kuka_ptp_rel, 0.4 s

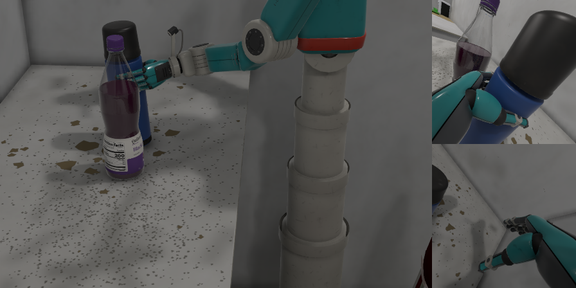R joints 70 47 -53 112 52 -92 51, 390 -143 355, 0 0 -100, 100 0 0, 63, tips 10 -8 81, 14 69 82, 3 70 83, -8 70 80, -19 69 68. L joints 21 -8 -45 52 97 64 12, 413 22 166, 95 -25 -17, -25 -97 0, 63, tips 9 7 81, 13 -70 81, 2 -71 81, -9 -71 80, -20 -69 68. Torso joints 468. Camera 119 1361 740, 7 -87 -48, -100 -8 -1

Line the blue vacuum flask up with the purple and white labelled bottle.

R: PTP_REL {A1 0.01, A2 -0.13, A3 -0.06, A4 -0.49, A5 -0.03, A6 0.22, A7 -0.27}
L: PTP_REL {A1 0.82, A2 -0.37, A3 -0.32, A4 -2.09, A5 -0.03, A6 -0.04, A7 1.33}
L: GRIP(52.0)
L: SET_little({little_x 0.1, little_y 0.8, little_z -0.4})
